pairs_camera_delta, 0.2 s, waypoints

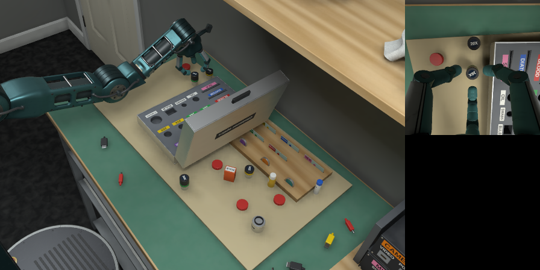R -28 -242 1489, 18 54 82, 12 82 -56, 43, tips 0 -31 152, 26 15 152, -26 15 152. Base. Camera 1900, 1 -67 -75

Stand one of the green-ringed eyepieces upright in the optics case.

position x=+0 y=+2 z=+3 rotation rx=-0.2 ry=-0.1 rz=+0.1 grip=+1 thumb thumb_x=+0 thumb_y=+0 thumb_z=+0 index index_x=+0 index_y=+0 index_z=+0 middle middle_x=+0 middle_y=+0 middle_z=+0 | base forward=+0 left=+0 turn_left=+0.0
